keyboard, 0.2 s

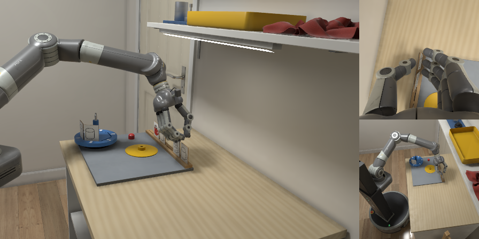R 30 408 1151, 45 84 -32, -81 22 -54, 15, tips 0 -20 176, 30 18 179, 0 18 178, -30 18 178. Base. Camera 541, 2 29 96, 100 -5 0

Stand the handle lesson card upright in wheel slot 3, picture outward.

> d8 f5 w3 e1
